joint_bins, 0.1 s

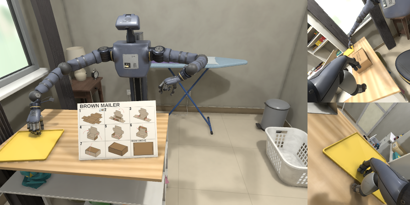R joints 75 52 -94 44 118 -40 -37, 666 -495 19, 0 0 -100, 96 27 0, 42, tips 15 22 124, 19 79 125, 4 78 125, -12 71 122, -27 74 110. L joints 64 78 -59 100 134 -75 -70, 443 307 203, 2 -26 -97, -8 96 -26, 51, tips 15 -14 124, 23 -79 125, 6 -80 125, -10 -41 66, -22 -39 60. Torso joints 621. Base. Camera 1597 385 745, -87 -13 -47, -12 99 -3

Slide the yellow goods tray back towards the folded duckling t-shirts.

131 130 127 132 126 127 131 108 128 128 128 128 127 128 128 127 128 128 128 128 128 128 128 128 129 128 128 128 128 128 135 128 128 128 128 128 128 128 128 128 128 128 128 128 128 128 128 128 128 128
